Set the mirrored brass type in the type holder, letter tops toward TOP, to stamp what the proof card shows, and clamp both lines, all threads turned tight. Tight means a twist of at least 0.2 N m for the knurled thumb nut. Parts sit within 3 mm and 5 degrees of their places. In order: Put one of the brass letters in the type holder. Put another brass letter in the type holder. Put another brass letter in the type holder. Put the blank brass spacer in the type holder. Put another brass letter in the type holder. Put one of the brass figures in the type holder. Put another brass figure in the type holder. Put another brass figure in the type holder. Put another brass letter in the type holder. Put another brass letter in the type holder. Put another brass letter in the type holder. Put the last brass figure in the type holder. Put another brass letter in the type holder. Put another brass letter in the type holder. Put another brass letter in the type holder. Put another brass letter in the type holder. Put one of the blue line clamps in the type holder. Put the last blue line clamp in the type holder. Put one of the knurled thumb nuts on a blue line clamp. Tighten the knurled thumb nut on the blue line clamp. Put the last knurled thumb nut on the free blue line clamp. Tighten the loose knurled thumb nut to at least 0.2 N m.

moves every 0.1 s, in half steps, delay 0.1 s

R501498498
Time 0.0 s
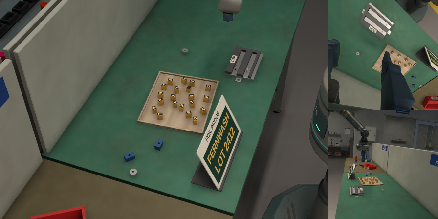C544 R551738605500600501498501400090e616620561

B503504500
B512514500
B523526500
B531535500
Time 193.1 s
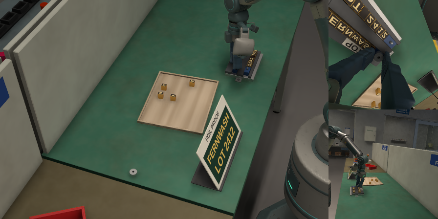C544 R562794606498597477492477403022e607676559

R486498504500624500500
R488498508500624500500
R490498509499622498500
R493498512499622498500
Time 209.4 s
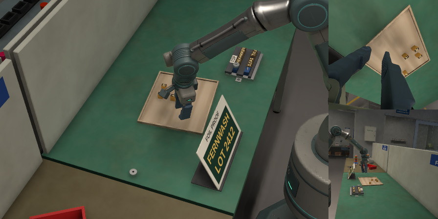C544 R504784540493597523467476591031e588673517

R421498399498472501500
R421498399499474502500
R421500399499474502500
R421502399498472501500
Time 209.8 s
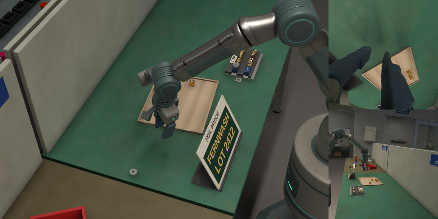C544 R486784516488597521448476582031e578680509

R421510401498472501500
R427522406499474502500
R442538424499476502500
R459548449499478502500
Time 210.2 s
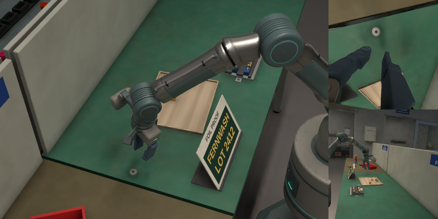C544 R472788498485597519435476572031e567690501

R479546475496482501500
R491534490496488501500
R500516500499494502500
R502504501
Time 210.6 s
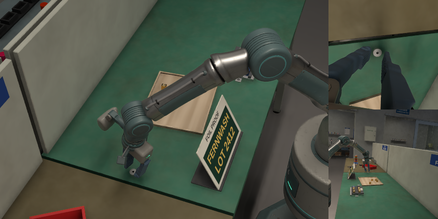C544 R467796493484597516427477565031e563694500

hold
hold
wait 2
R501498504
hold
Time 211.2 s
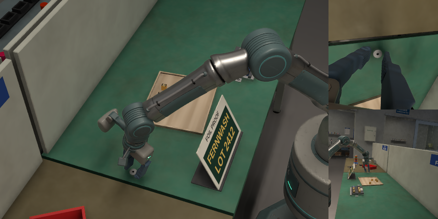C544 R467797493483597516427477564031e563694500

R503496503
hold
R502496501
hold
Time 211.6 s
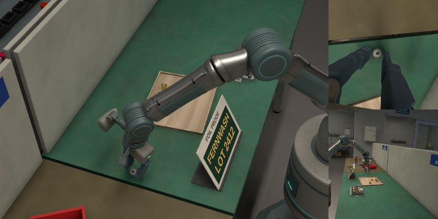C544 R468797493483597516427477564031e563694500

R501504502
R497510505
R497516505
R499518504
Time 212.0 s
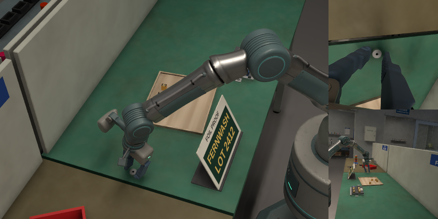C544 R467800494483597516427477564031e562695500

R502514499
R505508497
R507504496
hold
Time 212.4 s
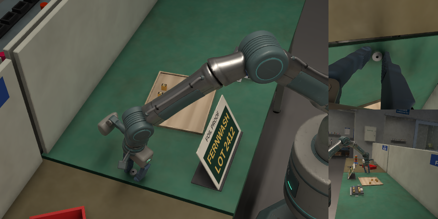C544 R467801493482597516427476564029e562696500

hold
R504500501500500500489
hold
hold
hold
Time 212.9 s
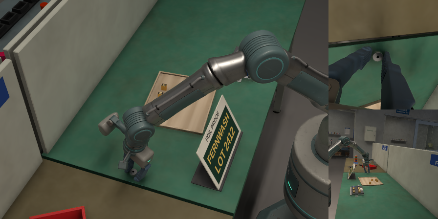C544 R467802493482597516427476565023e562696500

hold
hold
R502488499500500500490
R502476501499498498500
R505456505500492500500
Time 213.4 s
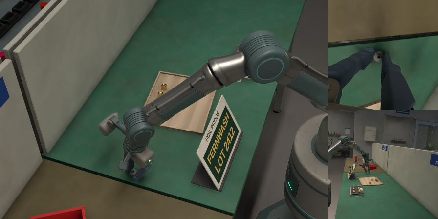C544 R467801493483597516427476564023e562695500

R512446515500484500500
R532446535500470500500
R553454558498456501500
R570462576498448501500
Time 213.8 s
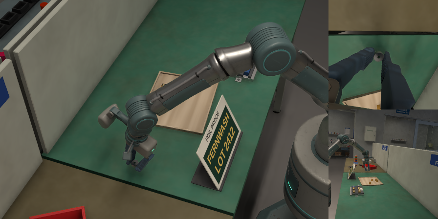C544 R472791498481597513418477552023e571686505

R579470584498444499500
R582478588499442498500
R584480587499440498500
R586484587500440500500
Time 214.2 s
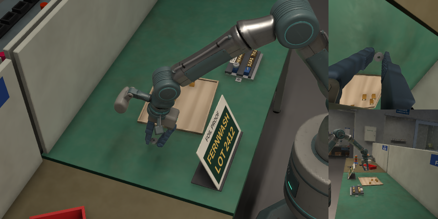C544 R488786515477597503404477515023e586674515

R586486587500440500500
R586490587500440500500
R586490587499440498500
R588494588499438498500
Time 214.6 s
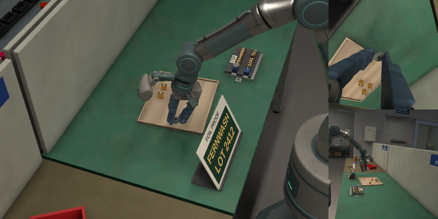C544 R505784533477597493407476473023e599668523

R590494588501438498500
R590496588502440499500
R590498588500440500500
R591500589499440498500
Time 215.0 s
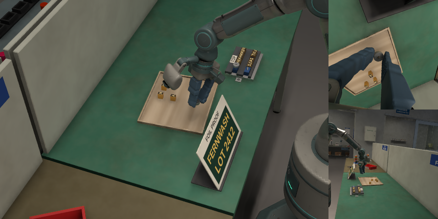C544 R526783554482597483430476433023e606666530

R591500589501438498500
R592502589501438498500
R593504591502440499500
R593506591502440499500
